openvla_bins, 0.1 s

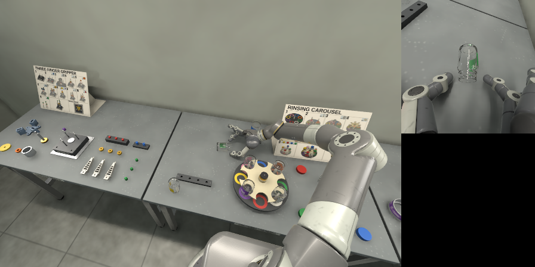R 186 75 1035, -74 34 58, 3 -84 54, 68, tips 0 -46 176, 30 124 157, 0 45 178, -30 124 157. Base. Camera 856, 0 -66 -75

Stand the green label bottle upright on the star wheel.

128 128 128 128 127 128 115 128 128 128 128 128 128 128 128 128 128 128 128 128 128 128
